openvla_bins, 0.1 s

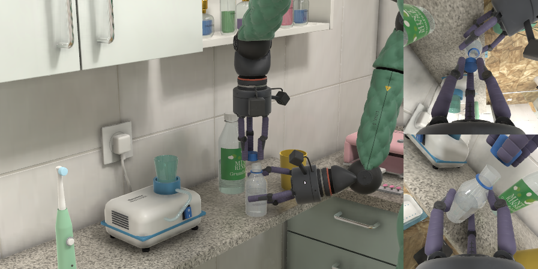R 119 130 1376, -96 15 22, -10 -97 23, 63. L 111 41 1344, 2 97 26, 91 9 -40, 26. Camera 1463, -2 -97 -26

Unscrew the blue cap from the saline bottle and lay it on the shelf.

128 128 128 128 128 128 133 114 134 132 128 128 128 0
